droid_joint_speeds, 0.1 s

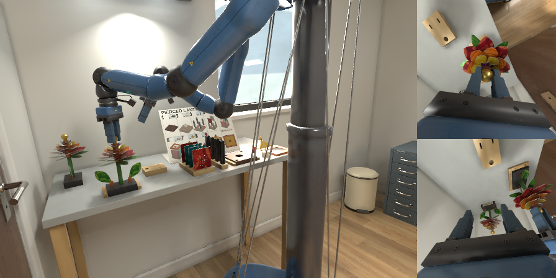R joints 15 7 121 14 -101 -23, 529 -278 253, 49 12 -86, -24 97 0, 62. L joints -30 45 58 0 -102 13, 601 -80 211, 0 0 -100, 28 96 0, 26. Torso joints 832. Base. Camera 317 809 393, -8 -97 -23, -99 10 -6

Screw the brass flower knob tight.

[0.00, 0.00, 0.00, 0.00, 0.00, 0.00, 0.34, 0.00, 0.01, -0.03, 0.00, 0.02, -2.15, 1.00, 0.000, 0.000, 0.000, 0.00]
